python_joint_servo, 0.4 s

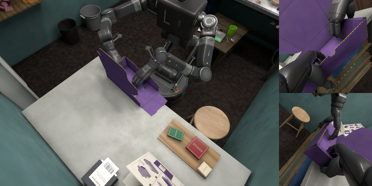R joints 81 35 -59 85 88 -70 -43, 590 -104 886, 24 0 -97, 13 99 4, 30, tips 16 27 124, 21 72 125, 4 72 125, -13 72 121, -28 70 109. L joints 68 27 -51 107 39 -86 38, 557 67 870, 9 -2 -100, -94 34 -10, 91, tips 15 4 125, 21 -99 125, 4 -105 124, -13 -94 122, -27 -95 106. Torso joints 190. Base. Camera 1083 430 1804, -41 -29 -86, -61 80 2
right.servo_j([1.412, 0.605, -1.034, 1.483, 1.539, -1.225, -0.755])
right.gripper.move(0.030)
right.move_thumb(0.016, 0.027, 0.124)
right.move_index(0.021, 0.072, 0.125)
right.move_middle(0.004, 0.072, 0.125)
right.move_ring(-0.013, 0.072, 0.121)
right.move_little(-0.028, 0.070, 0.109)
left.servo_j([1.180, 0.474, -0.897, 1.873, 0.675, -1.502, 0.669])
left.gripper.move(0.091)
left.move_thumb(0.015, 0.004, 0.125)
left.move_index(0.021, -0.099, 0.125)
left.move_middle(0.004, -0.105, 0.124)
left.move_ring(-0.013, -0.094, 0.122)
left.move_little(-0.027, -0.095, 0.106)
torso.move(0.190)
base.move(0.000, 0.000, 0.000)

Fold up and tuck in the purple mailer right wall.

right.servo_j([1.363, 0.667, -1.038, 1.619, 1.359, -1.038, -0.840])
right.gripper.move(0.008)
right.move_thumb(0.016, 0.039, 0.121)
right.move_index(0.021, 0.062, 0.124)
right.move_middle(0.004, 0.066, 0.124)
right.move_ring(-0.013, 0.071, 0.121)
right.move_little(-0.028, 0.066, 0.109)
left.servo_j([1.175, 0.466, -0.906, 1.839, 0.701, -1.510, 0.654])
left.gripper.move(0.078)
left.move_index(0.021, -0.097, 0.125)
left.move_middle(0.004, -0.101, 0.126)
left.move_ring(-0.013, -0.095, 0.122)
